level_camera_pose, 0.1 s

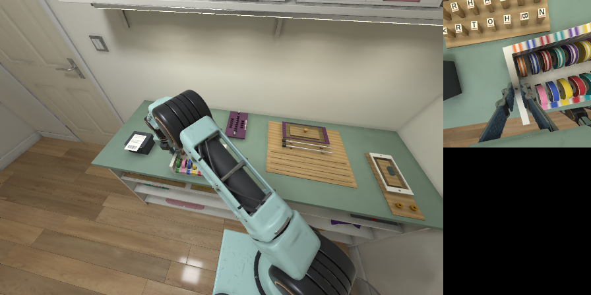R -247 691 519, 2 98 18, 99 0 -13, 16. Base. Camera 1564, 0 78 63, 100 0 0
R438673380502598518599500487016 B500500500

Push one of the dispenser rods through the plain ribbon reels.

R440672377502598517600499490000
